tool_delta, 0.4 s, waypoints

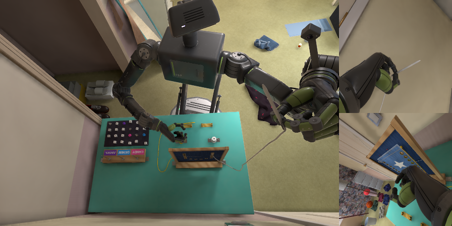R -45 961 323, 96 15 22, 19 22 -96, 5, tips 18 32 106, 18 62 108, 6 43 74, -10 40 66, -21 39 59. L 140 337 112, -88 7 -47, -30 68 66, 0, tips 17 -38 106, 20 -52 107, 7 -45 63, -11 -42 56, -22 -42 51. Base. Camera 1206, -13 91 41, 99 14 0

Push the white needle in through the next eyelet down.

R498518525498473457499t500500500i500500500m500500499r500500500l500500500 L397603535467499511500t501493496i502509494m500500500r500500500l501500500 B500500500
